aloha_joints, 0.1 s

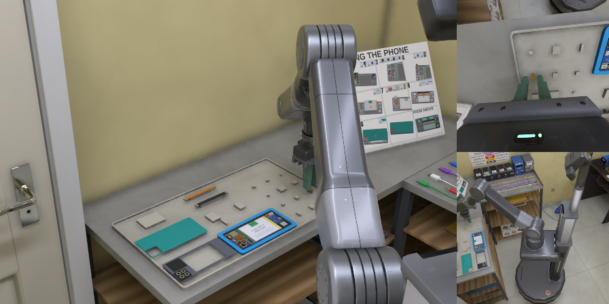R joints 14 59 63 0 57 -35, 649 -212 35, 0 0 -100, -37 93 0, 19. Torso joints 503. Base. Camera -556 429 866, 83 -28 -48, -32 -95 1
[0.240, 1.037, 1.103, -0.001, 1.003, -0.618, 0.17, 0.503, 0.000, 0.000, 0.000]

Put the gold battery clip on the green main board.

[0.241, 1.039, 1.110, 0.002, 0.986, -0.620, 0.14, 0.503, 0.000, 0.000, 0.000]
